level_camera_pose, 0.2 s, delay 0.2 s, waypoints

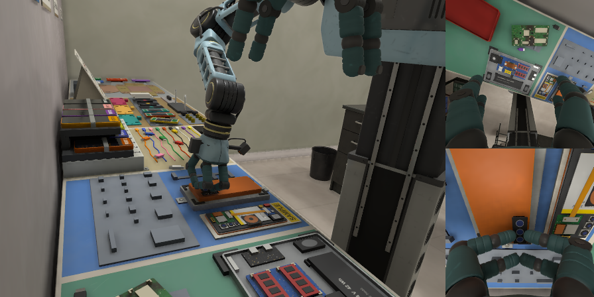R -22 325 639, -16 98 -8, 43 0 -90, 9, tips 19 -12 109, 19 13 109, -19 7 106, -19 -8 106. L 73 6 321, 0 100 0, -70 0 71, 112, tips 19 66 131, 19 -66 131, -19 -66 131, -19 66 131. Base. Camera 356, 2 32 95, 100 -7 0
R494581410484598492543500410009t500500500i500500500m500500500r500500500 L518502330500600500430500571112t500500500i500500500m500500500r500500500 B500500500

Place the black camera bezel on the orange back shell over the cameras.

R494581410484598492543500410000t500503499i500493496m500500499r500501500 L518501330500600500430500571112 B501500500
